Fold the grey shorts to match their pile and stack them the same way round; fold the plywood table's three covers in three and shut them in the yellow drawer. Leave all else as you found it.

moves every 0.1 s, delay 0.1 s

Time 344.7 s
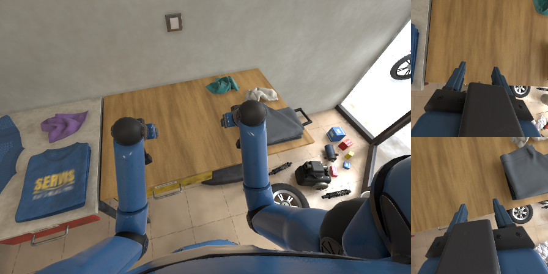C554 R523642372489582556598500519060e542650282 L442642357489582556598500519061e444649264 E489554

B538483488
B538483489
B538483489
B537483488
B536484489
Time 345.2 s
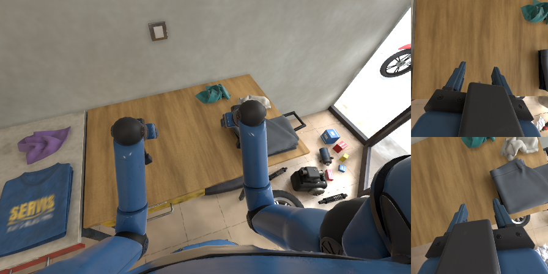C554 R524642372489582556598500519060e543650284 L442642357489582556598500519061e445649266 E489554

B535485490
B533485490
B532485490
B531486490
B529487491
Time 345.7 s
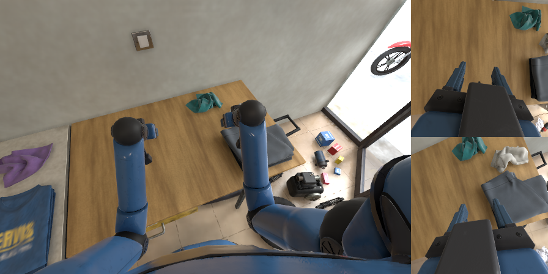C554 R524642372489582556598500519060e542650282 L443642357489582556598500519061e445649264 E489554

B527488492
B525489493
B522490493
B519492494
B517493495
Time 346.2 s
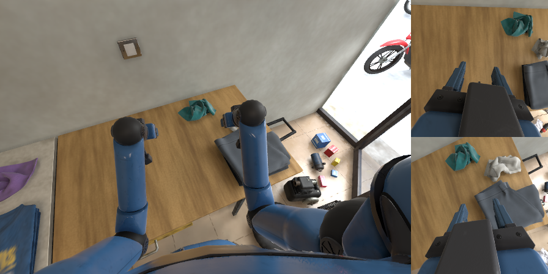C554 R523642372489582556598500519060e543650283 L442643357489582556598500519061e445649265 E489554

B514494496
B511495497
B508496497
B505497498
hold
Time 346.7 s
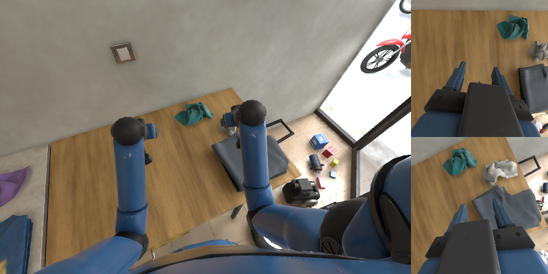C554 R523642372489582556598500519060e543650283 L442643357489582556598500519061e445649265 E489554

hold
hold
hold
hold
hold
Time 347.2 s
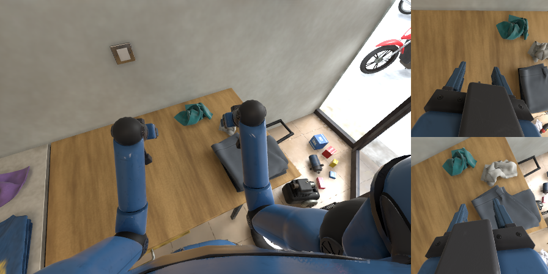C554 R524642372489582556598500519060e543650284 L443642357489582556598500519061e445649266 E489554

hold
hold
hold
R500501499 L500501499
R500506500e500506500 L500506500e500506500
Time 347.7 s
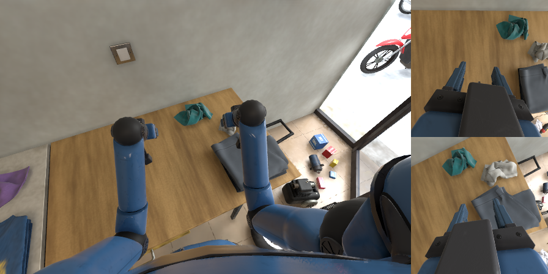C554 R524642372489582556598500519060e543650284 L442642357489582556598500519061e445649266 E489554

R500513500e500514501 L500513500e500514501
R500519500e500519501 L500519500e500519500
R500524500e501521498 L500524500e500521498
R500525500e501521497 L500525500e500522497
R500522500e500521499 L500522500e500521499
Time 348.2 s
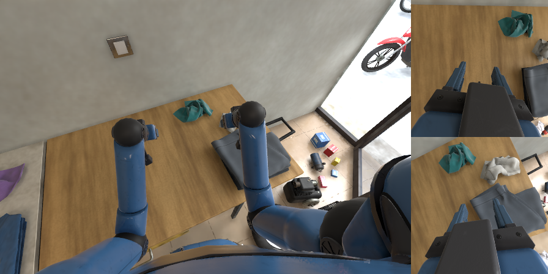C554 R524644372489582556598500519060e543649283 L442644357489582556598500519061e445648265 E489554

R500520500e500520500 L500520500e500520500
R500520500e500520500 L500520500e500520500
R500519499e500520500 L500519500e500520500
R500519499e500520500 L500519500e500520500
R500520500e500520500 L500520499e500520500
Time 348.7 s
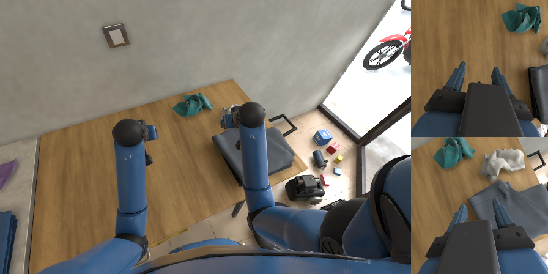C554 R523644372489582556598500519060e543651282 L442644357489582556598500519061e445650265 E489554

R500519500e500520501 L500519499e500520500
R500518500e500519502 L500517500e500519502
R500514500e499518504 L500514500e500518504
R500507500e499512504 L500507500e500512504
hold
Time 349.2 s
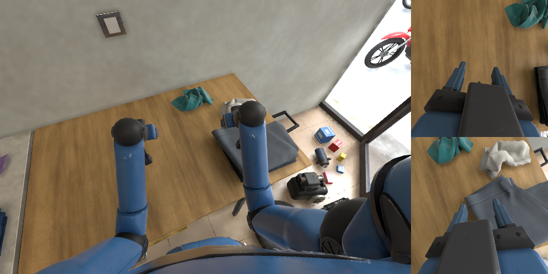C554 R524643372489582556598500519060e543650283 L442643357489582556598500519061e445649265 E489554

hold
hold
hold
hold
E508498
E527493
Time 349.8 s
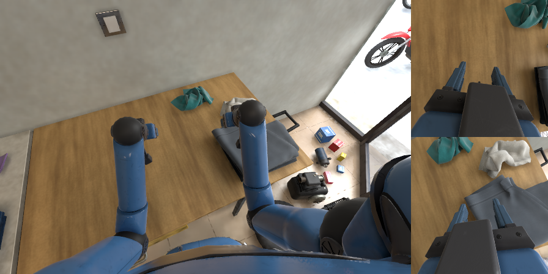C554 R523642372489582556598500519060e543650284 L442642357489582556598500519061e445649266 E489554

E545489
E546489
hold
hold
hold
